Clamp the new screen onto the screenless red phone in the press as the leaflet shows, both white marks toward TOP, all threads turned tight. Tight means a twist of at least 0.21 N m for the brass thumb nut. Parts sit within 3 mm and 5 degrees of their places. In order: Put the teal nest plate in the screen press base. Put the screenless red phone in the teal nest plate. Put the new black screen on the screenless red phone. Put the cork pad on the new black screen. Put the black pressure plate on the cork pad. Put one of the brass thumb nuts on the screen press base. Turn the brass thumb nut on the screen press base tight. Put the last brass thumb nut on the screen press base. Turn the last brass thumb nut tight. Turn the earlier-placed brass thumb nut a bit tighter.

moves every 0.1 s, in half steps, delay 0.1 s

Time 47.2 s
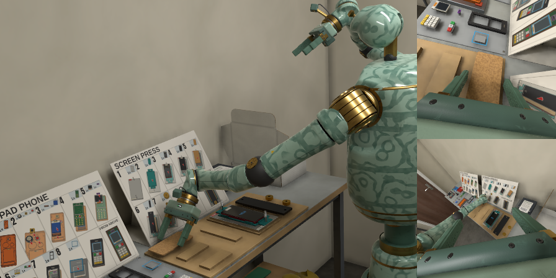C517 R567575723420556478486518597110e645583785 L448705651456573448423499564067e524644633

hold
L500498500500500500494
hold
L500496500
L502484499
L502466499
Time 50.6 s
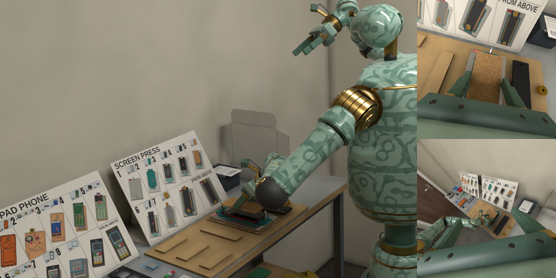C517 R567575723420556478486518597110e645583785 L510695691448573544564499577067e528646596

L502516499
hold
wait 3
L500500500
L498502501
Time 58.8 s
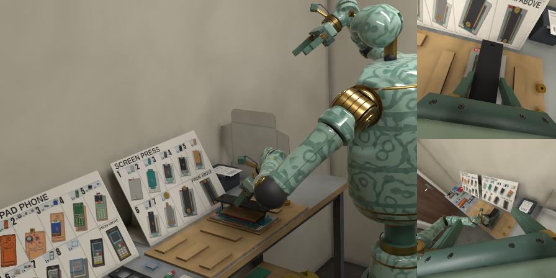C517 R567575723420556478486518597110e645583785 L510692691452578540564500577056e527646598

L497504502
L500502500
L499502498
hold
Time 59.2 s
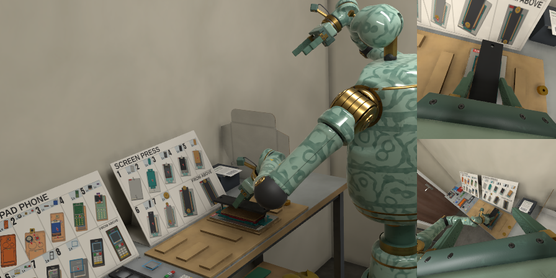C517 R567575723420556478486518597110e645583785 L509694692451578540564500577056e527646598

L502500499
L505500497
L504500500
L500500504
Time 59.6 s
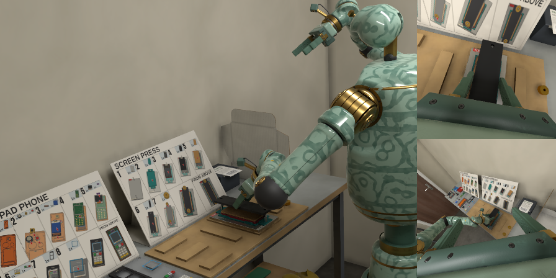C517 R567575723420556478486518597110e645583785 L509694692451578540564500577056e527646598

L499502503
L501504497
L501506497502500499500
L501508497
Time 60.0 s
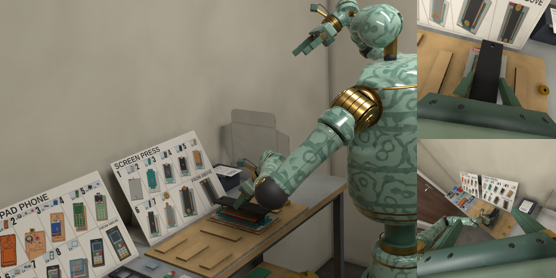C517 R567575723420556478486518597110e645583785 L509695692451578540564500577056e527647598

L502510499
L502510499
L502508499
L500506500
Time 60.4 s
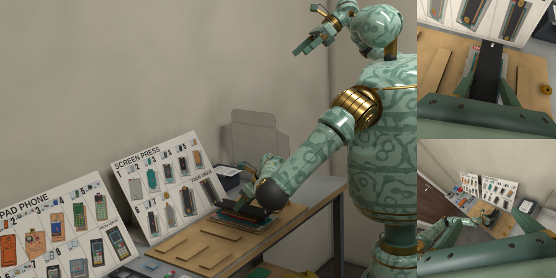C517 R567575723420556478486518597110e645583785 L509698692452578540564500577056e528647598

L499504503
hold
L498498501
L498498497
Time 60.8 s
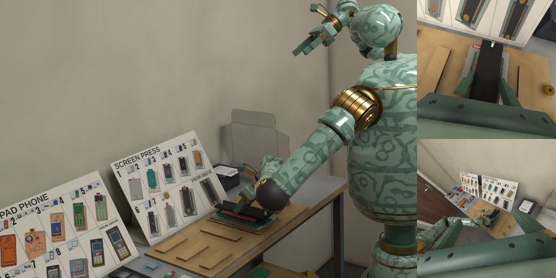C517 R567575723420556478486518597110e645583785 L509699692452578540564500577056e528648598

L500498496
L504498495
L505498497
L505498501
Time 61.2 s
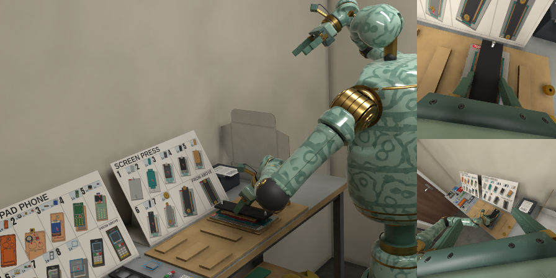C517 R567575723420556478486518597110e645583785 L509699692452578541564499577056e528648598

L502498503
L499498503
L498498501
L501500497
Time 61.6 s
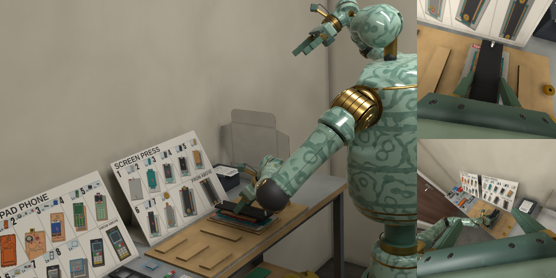C517 R567575723420556478486518597110e645583785 L509699692452578540564500577056e528648598

L501504497
L502506499
hold
hold
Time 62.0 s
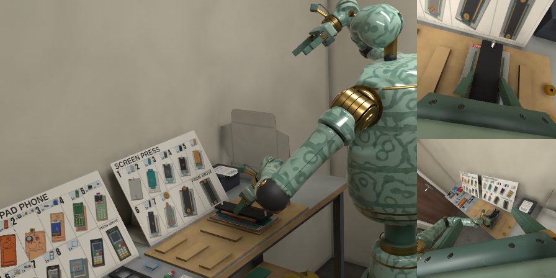C517 R567575723420556478486518597110e645583785 L509700692452578540564500577056e529648598

hold
L502502499500500500510
L502496499
L502480499
L502464503500504500500
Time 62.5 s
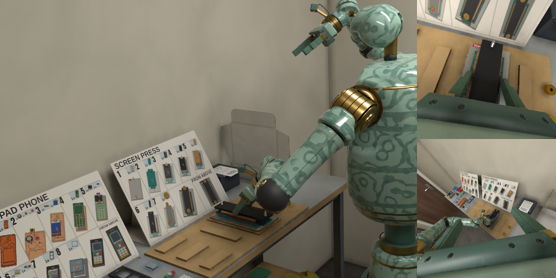C517 R567575723420556478486518597110e645583785 L509699692452578540564500577066e529648598

L513462515500514500500
L523470528503522501500
L531484538503530501500
L536494542503534501500
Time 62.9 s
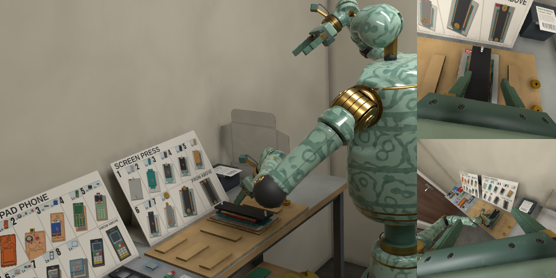C517 R567575723420556478486518597110e645583785 L513692696457577547573500569066e526646599

L536498542503536501500
L537500541503536501500
L537500541503534501500
L539502540500534500500
